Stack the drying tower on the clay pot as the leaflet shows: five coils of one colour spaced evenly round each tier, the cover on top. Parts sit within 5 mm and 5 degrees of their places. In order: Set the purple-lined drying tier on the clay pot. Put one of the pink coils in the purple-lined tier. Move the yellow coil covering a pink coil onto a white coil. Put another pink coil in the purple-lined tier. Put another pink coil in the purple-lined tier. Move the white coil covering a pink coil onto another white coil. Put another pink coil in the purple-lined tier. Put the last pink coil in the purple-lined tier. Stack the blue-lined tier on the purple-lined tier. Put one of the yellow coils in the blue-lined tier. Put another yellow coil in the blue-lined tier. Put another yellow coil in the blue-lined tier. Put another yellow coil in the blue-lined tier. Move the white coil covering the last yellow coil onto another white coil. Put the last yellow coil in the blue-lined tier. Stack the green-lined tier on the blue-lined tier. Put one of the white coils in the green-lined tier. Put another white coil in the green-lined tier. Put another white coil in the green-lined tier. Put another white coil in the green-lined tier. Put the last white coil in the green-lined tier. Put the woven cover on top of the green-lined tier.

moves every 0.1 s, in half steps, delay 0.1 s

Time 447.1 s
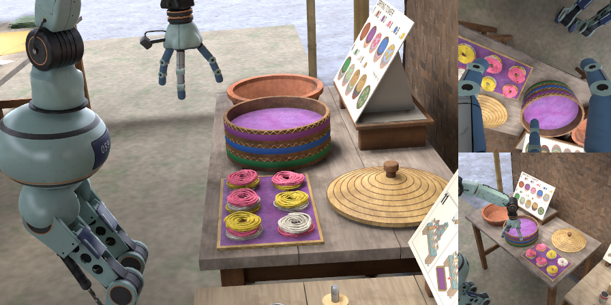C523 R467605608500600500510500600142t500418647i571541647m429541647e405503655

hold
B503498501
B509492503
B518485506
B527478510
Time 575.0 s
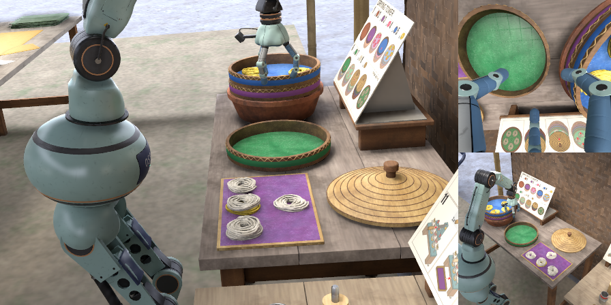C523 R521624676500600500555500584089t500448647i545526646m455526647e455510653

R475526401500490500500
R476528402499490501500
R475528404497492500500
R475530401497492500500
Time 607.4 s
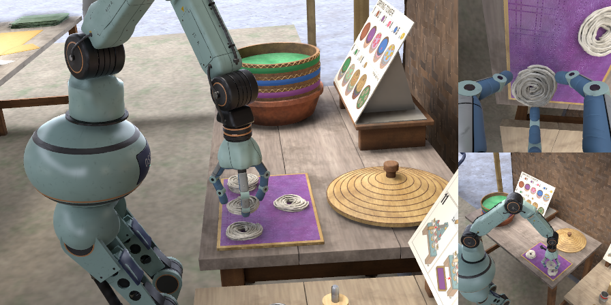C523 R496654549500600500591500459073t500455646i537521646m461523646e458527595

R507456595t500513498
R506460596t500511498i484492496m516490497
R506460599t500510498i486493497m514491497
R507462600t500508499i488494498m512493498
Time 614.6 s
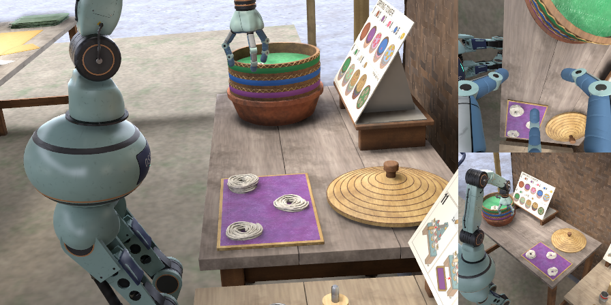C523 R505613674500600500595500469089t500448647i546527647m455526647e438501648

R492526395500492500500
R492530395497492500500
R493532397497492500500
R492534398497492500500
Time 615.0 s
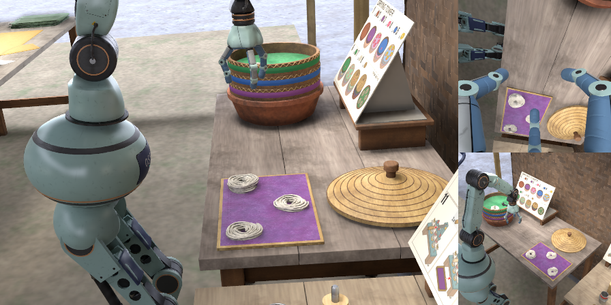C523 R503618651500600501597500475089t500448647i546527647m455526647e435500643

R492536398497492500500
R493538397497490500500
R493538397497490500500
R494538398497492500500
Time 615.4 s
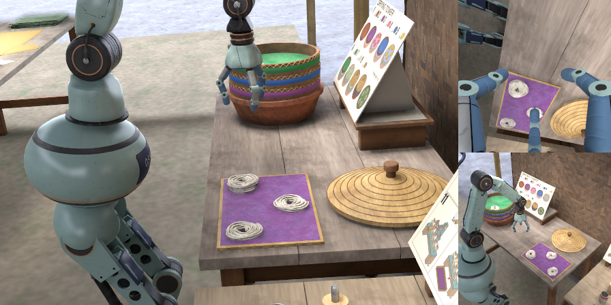C523 R501626628500600501598500482089t500448647i546527647m455526647e439502638

R493538397499492499500
R492538398499492499500
R493538400497492500500
R493540397499492501500
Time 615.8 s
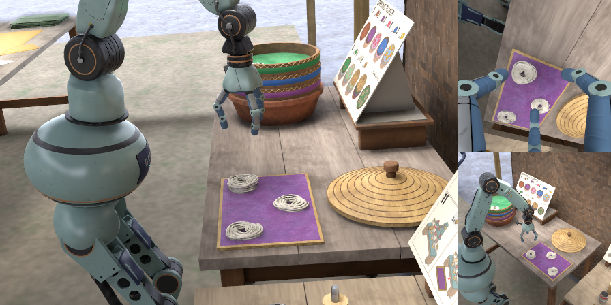C523 R500634606501600501599499488089t500448647i546527647m455526647e446505630

R494538398499492501500
R494540398497492500500
R493540400497494500500
R493540400497494500500
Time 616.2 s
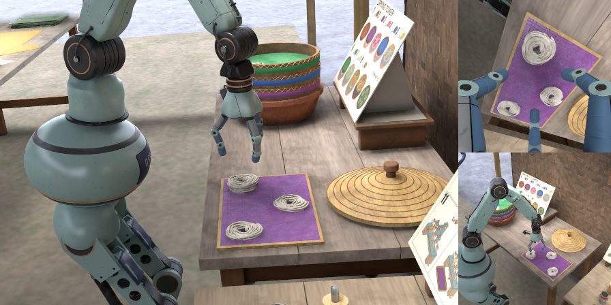C523 R498643584500600501600500494089t500448647i546527647m455526647e453511618

R493540400499494499500
R494542398499494499500
R494542398497494500500
R494538404
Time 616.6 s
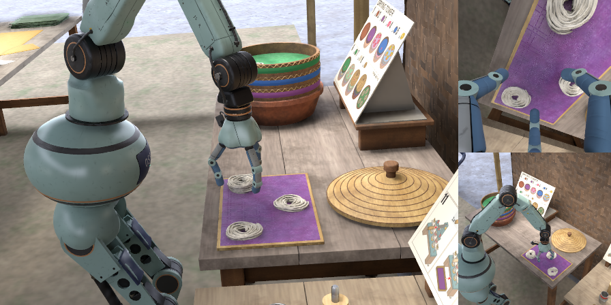C523 R497651562500600501600500498089t500448647i546527647m455526647e457520604

R494534415
R496528431
R496522448
R497514466
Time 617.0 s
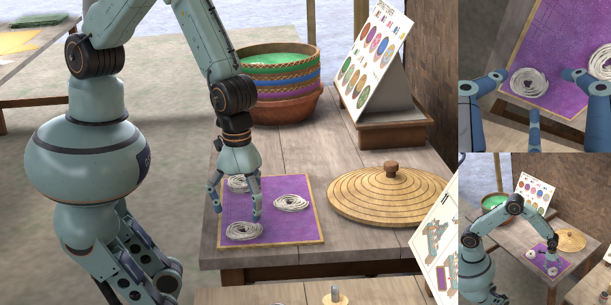C523 R495658544500600500600500499089t500448647i546527647m455526647e459530592

R500506483
R501502496
R500500500500500500500
hold
hold
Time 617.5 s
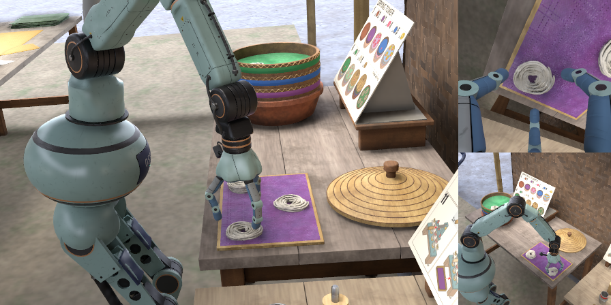C523 R495660541500600500600500499089t500448647i546527647m455526647e460533589

R500516500
R500532500
R500538500
R500532500t500504500i496497500m504498500
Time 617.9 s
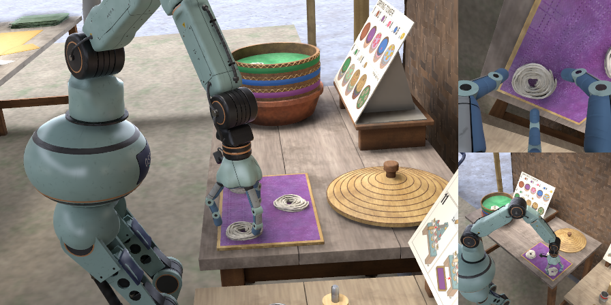C523 R495664541500600500600500499089t500448647i546527647m455526647e461535587

R500524500t500509499i489493499m512493499
R500512500t500504500i497498500m503498500
R500506500t500512499i486492498m514492498
Rt500506499i492496499m508496499
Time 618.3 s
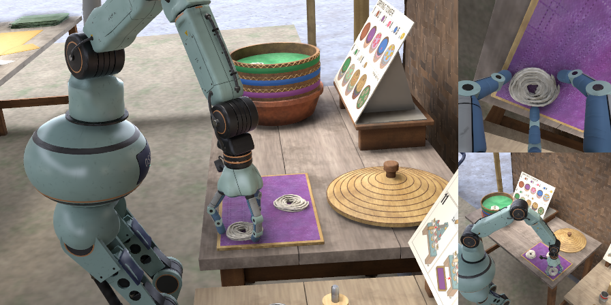C523 R495668541500600500600500499077t500453646i541523646m460523646e462538586

Rt500520496i474485493m526485493
Rt500532490i460477483m540477482
Rt500532490i460477482
R499500501t500527492i465480486m534480486
R499484501t500522495i472484491m527484491
R500466503t500517497i478486494m522487494
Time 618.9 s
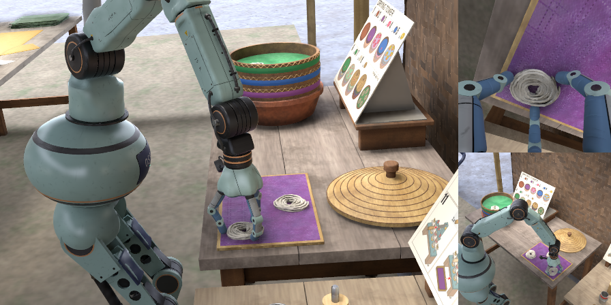C523 R495668541500600500600500499071t500456646i538522646m463521646e462538586

R504450521t500513498i483488496m518490496
R511440542t500511498i485490497m515492497
R518440566t500511498i486491497m513493497
R524442586i486491497
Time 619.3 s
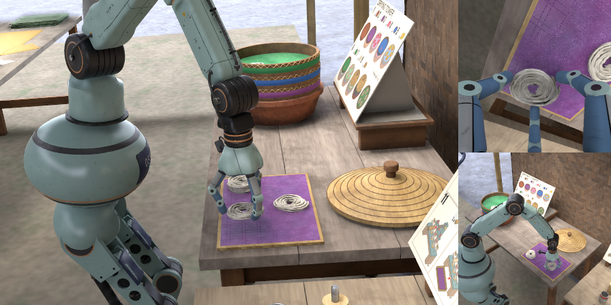C523 R497657548500600500600500499073t500455646i538522646m463522646e460530591

R525450596t500512498i485491497m514492497
R527454598t500513498i484490496m516491496
R527456598
R528458602
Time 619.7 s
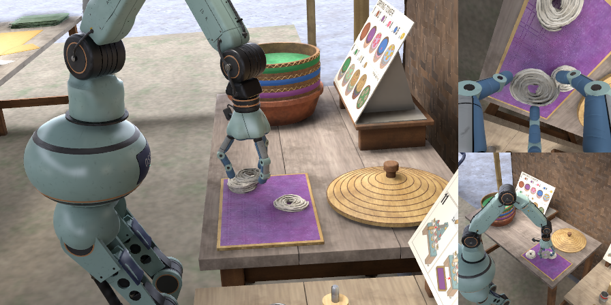C523 R502646568500600499600500499073t500455646i539522646m463522646e458519606

R528460602
R530462600
R528462602
R530462603
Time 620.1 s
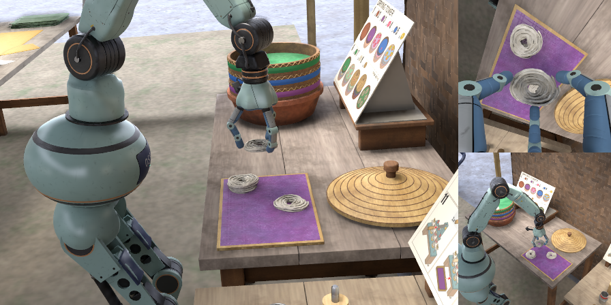C523 R508637591500600499600500499073t500455646i539522646m463522646e455512619

R528466602
R530466603
R528468602
R528466605
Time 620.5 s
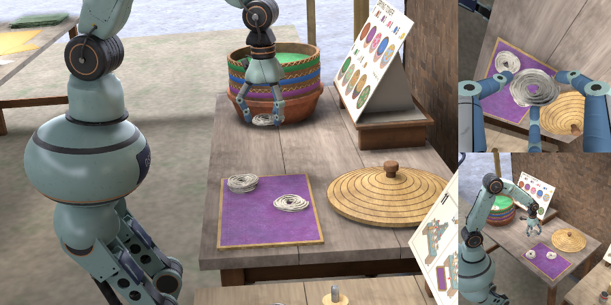C523 R514629613500600499600500499073t500455646i539522646m463522646e452508630

R530470603
R531470605
R530472603
R528472605
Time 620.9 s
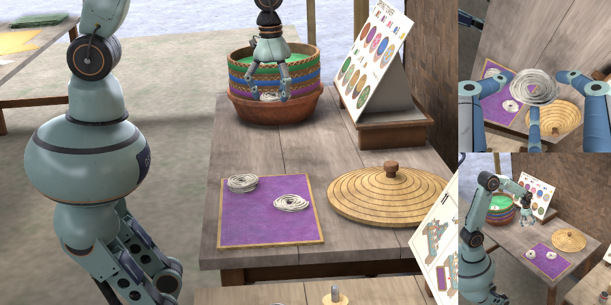C523 R520622637500600499600500499073t500455646i539522646m463522646e450507638

R528474605
R530476603
R531478607i484489496m516490496
R530482606
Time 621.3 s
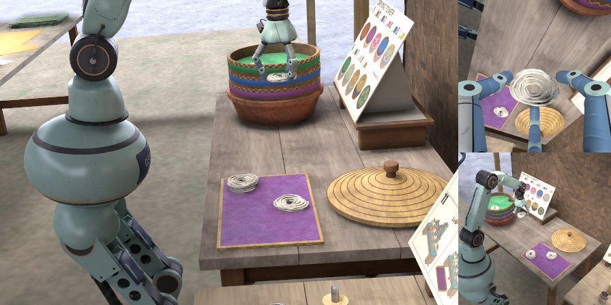C523 R526616660500600499600500499073t500455646i539522646m463522646e452508646

R530484609
R528486607
R530488609
R530490606
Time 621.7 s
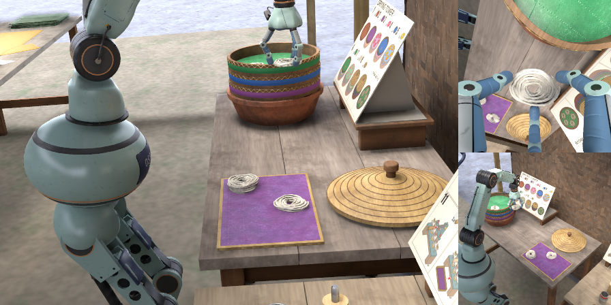C523 R533613684500600499600500499073t500455646i539522646m463521646e458512655

R528494607
R527496609
R528500607
R528504607
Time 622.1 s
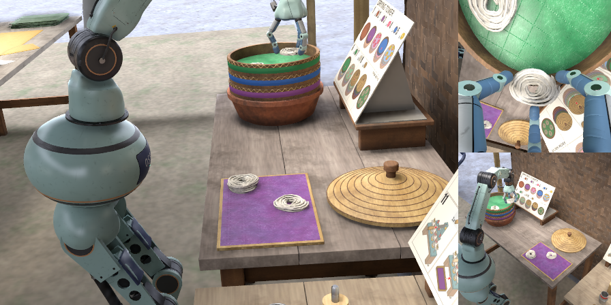C523 R538611707500600499600500499073t500454646i539522646m463521646e465521666

R528506607
R525508599
R521508581
R516508555
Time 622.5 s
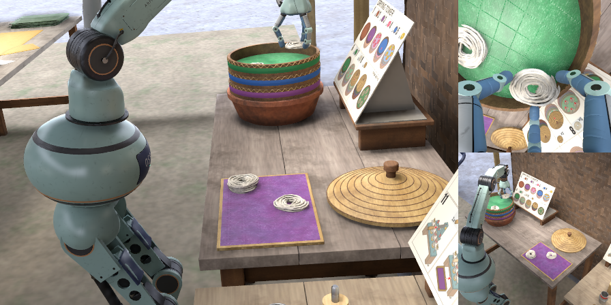C523 R544613730500600499600500499073t500454646i539522646m463521646e472535679

R507504524
R501500507
hold
hold
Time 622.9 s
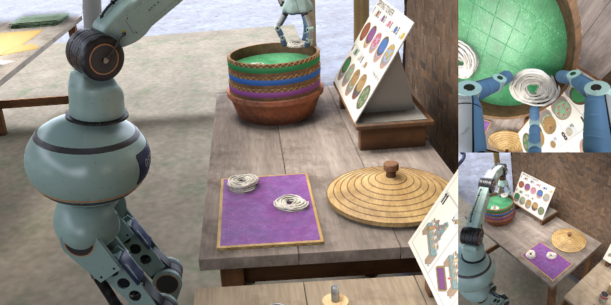C523 R545613735500600500600500499073t500454646i539522646m463521646e475543684

R501524499
R500546497
R500552497
R501548499
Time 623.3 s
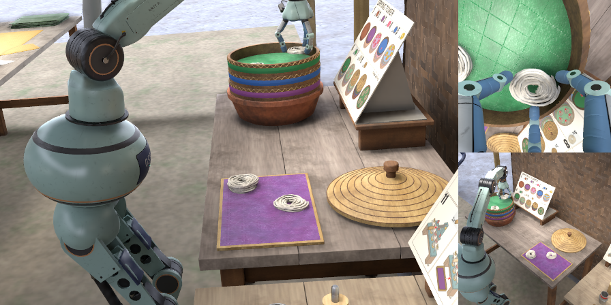C523 R545620735500600500600500499073t500454646i539522646m463521646e475543684

R500534500
R500520500t500511498i488491497m512492497
Rt500504500i496497500m504497500
Rt500499500i501501500m499501500
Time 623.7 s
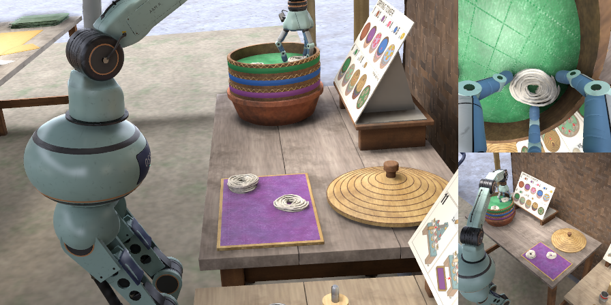C523 R545626734500600500600500499073t500454646i539522646m463521646e476545685

Rt500497500i503502500m497502500
Rt500496500i503502500m497502500
hold
Rt500499500m498501500
Rm498501500
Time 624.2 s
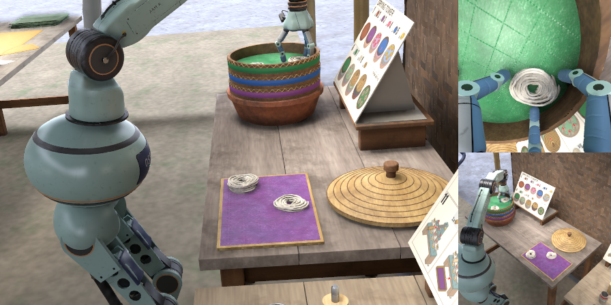C523 R545626734500600500600500499082t500450646i543524647m458524646e476545685

R500498500m498501500
R500486500
R500468500
R499452499500498500500
R499444493t500498500i503502500m497502500
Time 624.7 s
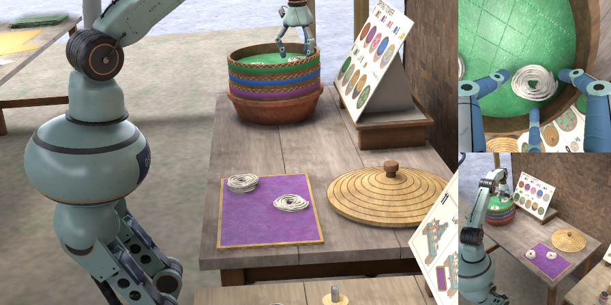C523 R545621734500600500600500500083t500450646i543524647m457524646e475544684

R497448475500496500500
R493462451500492500500t500498500
R490472422500490500500
R487482402499490501500
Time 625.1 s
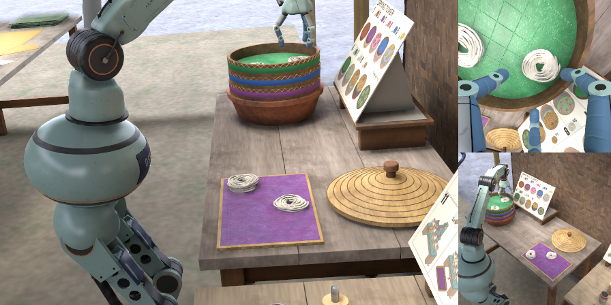C523 R544612727501600500600499504088t500448646i545526647m455526647e473537680

R486492395499490501500
R484500391500490500500
R484508391500492500500
R486514393499492501500
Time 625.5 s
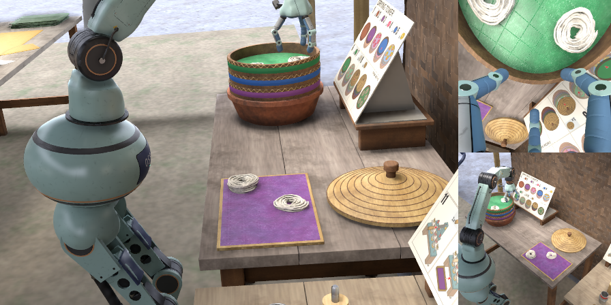C523 R541610703501600501599499512089t500448646i545526647m454526646e467523667

R486520395499490501500
R484524394499490501500
R486526395499492501500
R486530395497492500500
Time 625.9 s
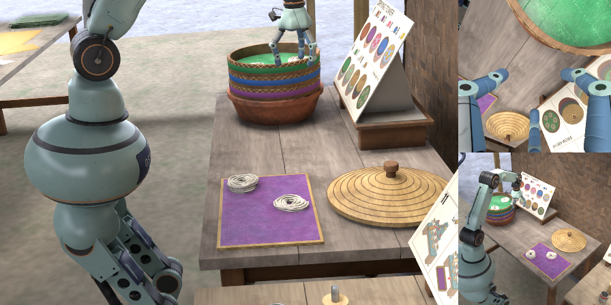C523 R538615680500600501598500519089t500448646i545526647m454526646e463517656

R484534397497492500500
R484536397500492500500
R484538397500492500500
R484538397499492501500
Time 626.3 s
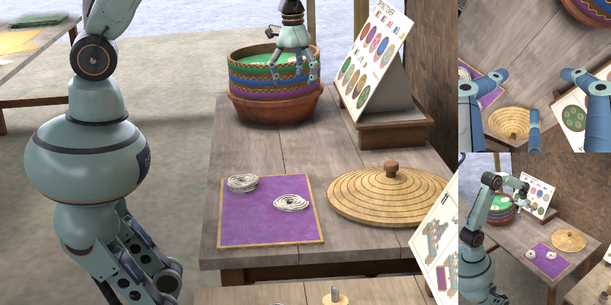C523 R535623657500600501597500525089t500448646i545526647m454526646e462514647

R486540398497492500500
R484540400499492499500
R484542400500492500500
R484542400499494501500
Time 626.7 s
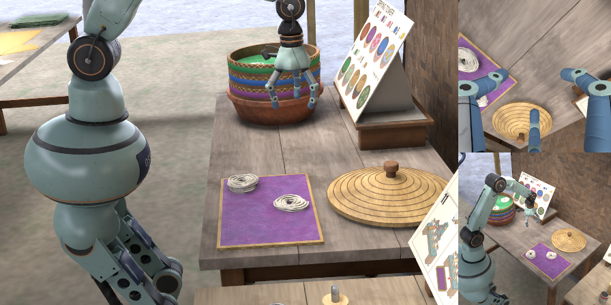C523 R532631635500600501595499531089t500448646i545526647m454526646e463515639

R486542401497494500500
R484542402499494499500
R486542401499494499500
R486544398499494501500
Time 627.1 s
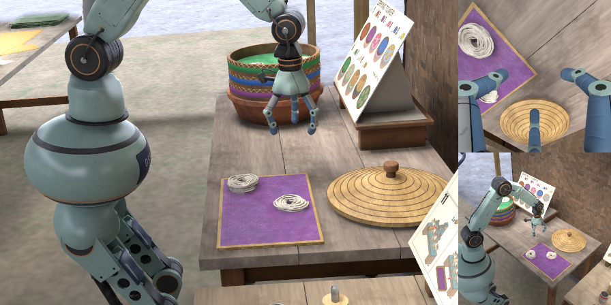C523 R529641612500600501593499535089t500448646i545526647m454526646e466518629

R486544401499494501500
R484546400499496499500
R484544402499496499500
R484542405
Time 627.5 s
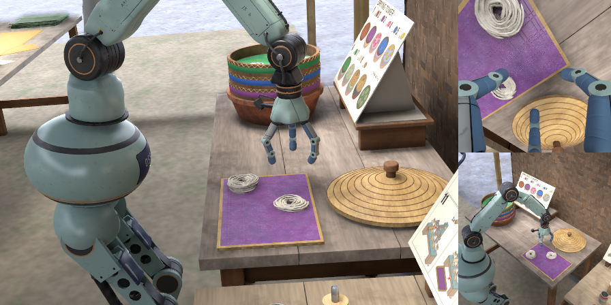C523 R526651590500600501592500539089t500448646i545526647m454526646e470525618

R489536415497498500500
R490530431
R492524449
R494516466
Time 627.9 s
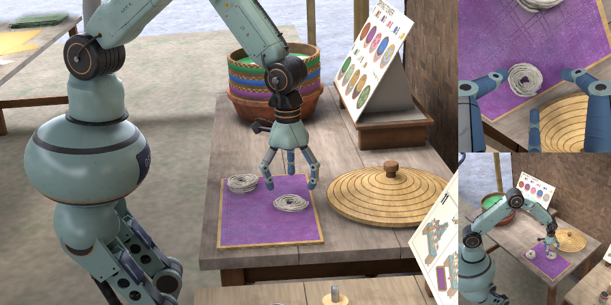C523 R523658573500600500591500541089t500448646i545526647m454526646e472532607

R499506482
R500502494
R500500500500500500500
hold
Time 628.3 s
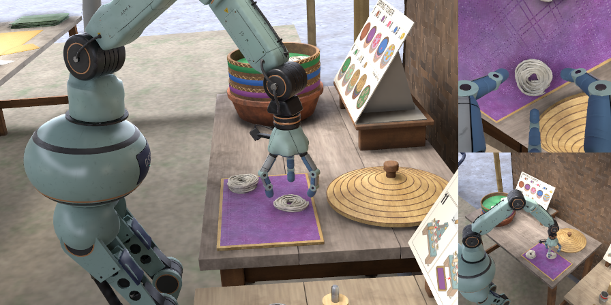C523 R523660570500600500591500541089t500448646i545526647m454526646e473534604

hold
R500516500
R500532500
R500538500
R500532500t500504500i496498500m504498500
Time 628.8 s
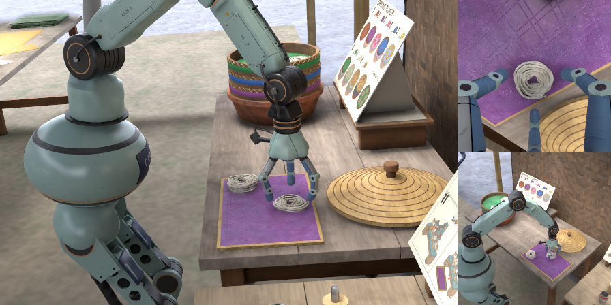C523 R523663570500600500591500541089t500448646i545526647m454526646e474537603

R500524500t500510499i488493499m512493499
R500512500t500503500i497498500m503498500
R500506500t500512499i486492498m514492498
Rt500499500i501501500m498501500
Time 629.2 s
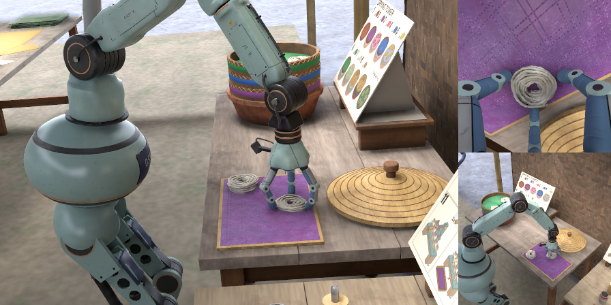C523 R523668570500600500591500541078t500453646i541523646m460523646e476540602

Rt500498500
Rt500505500i495497500m505497500
Rt500519497i480489496m521488496
Rt500531491i463479486m537479486
Rt500534489i458476481m541476481
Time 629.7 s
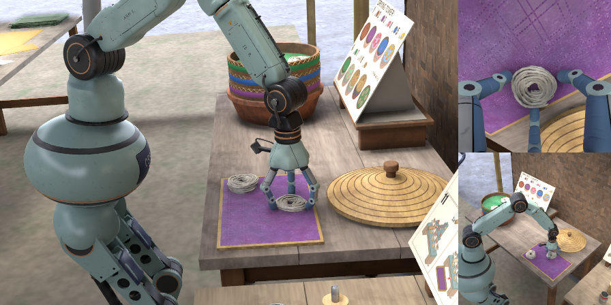C523 R523668570500600500591500541075t500455647i540523646m461523646e476540602

Rt500526493i467481488m533481488
Rt500518496i476486493m524486493
R499502499t500510498i485492497m516491497
R499490499t500506499i490495498m511494498
R499474501t500505500i491496499m509494499
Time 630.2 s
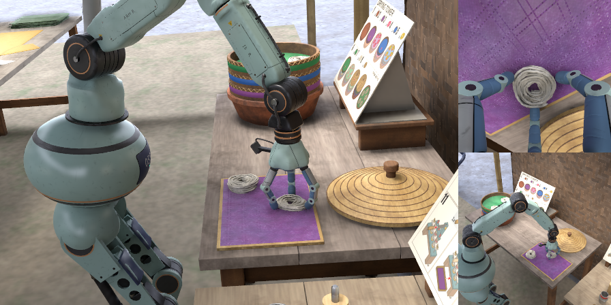C523 R523668570500600500591500541072t500457646i538522646m462522646e476540602

R497454514t500507499i489495498m511494498
R497440531t500511498i485492497m516492497
R496438552t500514497i482491496m519491495
R494438574i481490496m520490495
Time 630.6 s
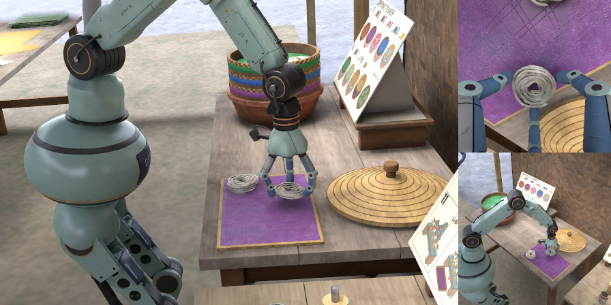C523 R523659573500600500591500541073t500455646i539522646m461522646e472533606

R493440586m519490496
R492446593t500512498i483491497m517491496
R492450593i484492497m516491496
R493454595t500511498m515492497
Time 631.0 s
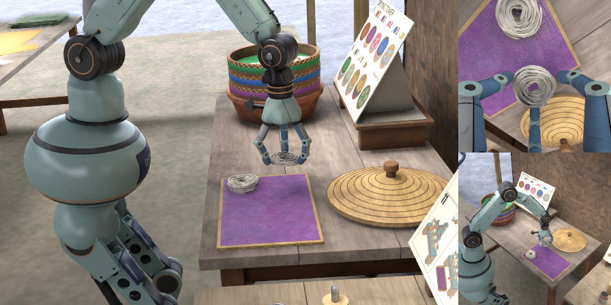C523 R521646590500600499591500541073t500456646i539522646m462522646e466521618

R493454598t500510498i485493497
R492456596
R492460596m515493497
R492460596m515492497
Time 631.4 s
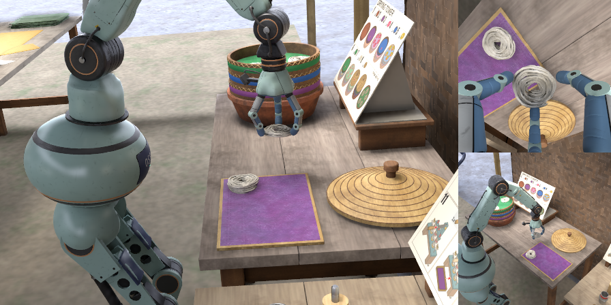C523 R519636611500600499591500541073t500456646i539522646m462522646e459513629

R493460598i484492497
R493462598
R492464599
R492466599
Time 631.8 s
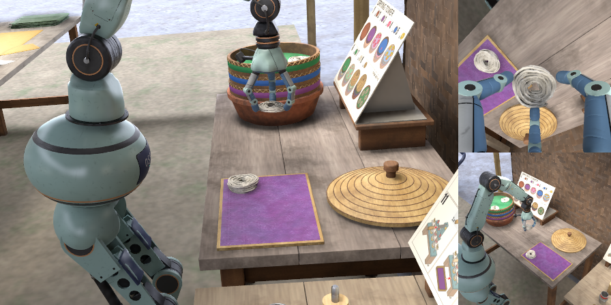C523 R517628633500600499591500541073t500456646i539522646m462522646e451507638

R493468598
R494468602
R493472600m516492497
R492472602
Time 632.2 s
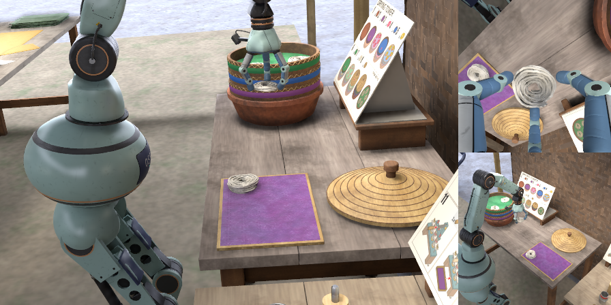C523 R515620655500600499591500541073t500456646i539522646m462522646e446505645

R493474600
R493478600
R494480605
R493484603
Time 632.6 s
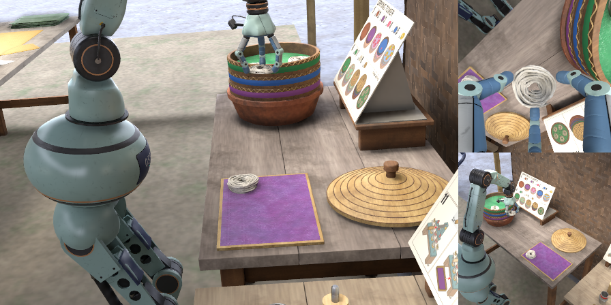C523 R513615677500600499591500541073t500456646i539522646m462522646e445504651

R492486605
R493490606
R493494606
R493496606
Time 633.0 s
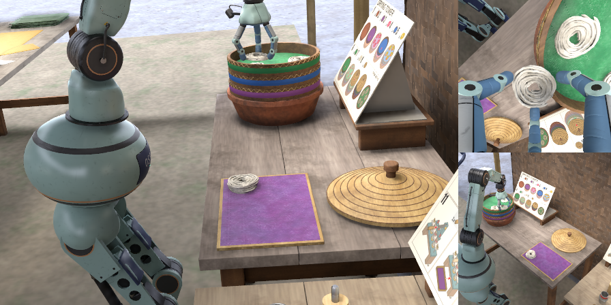C523 R511611700500600499591500541073t500456646i539522646m462522646e447507659

R494498605
R493502606
R493506603i484493497m517493497
R494508599
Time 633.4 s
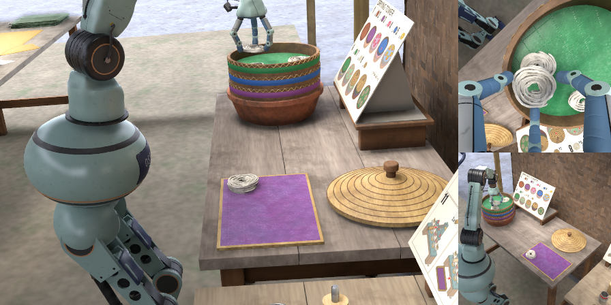C523 R509611723500600499591500541073t500456646i539522646m462522646e450512670

R494510585
R494510574
R496508552
R497504534
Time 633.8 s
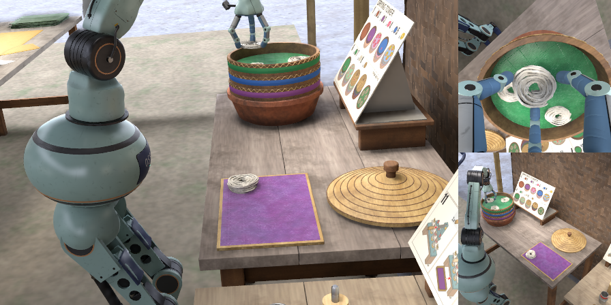C523 R508613742500600499591501541073t500456646i539523646m462523646e454519681

R499502516
R500500506
hold
hold
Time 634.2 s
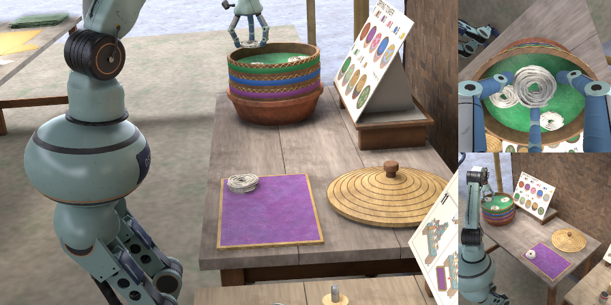C523 R507614747500600500591500541073t500456646i539523646m462523646e454522684

R501524499
R501546499
R501552501
R501546501
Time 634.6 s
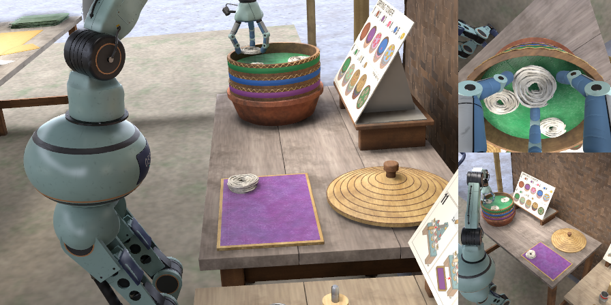C523 R507620747500600500591500541073t500456646i539523646m462523646e455523685

R500534500
R500518500t500507499i488495498m512494498
Rt500502500i496498500m504498500
Rt500499500i501500500m499501500
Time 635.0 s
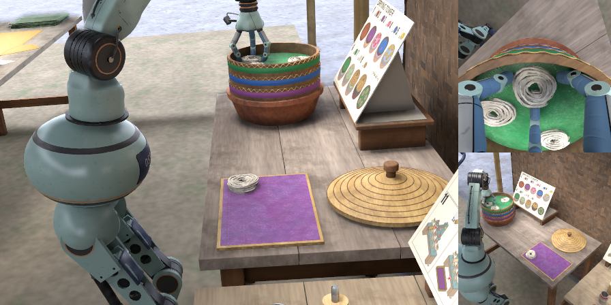C523 R507626747500600500591500541074t500456646i539523646m462523647e457525687

R500500500t500497500i503501500m497502500
Rt500496500i503502500m497502500
hold
Rm498501500
hold
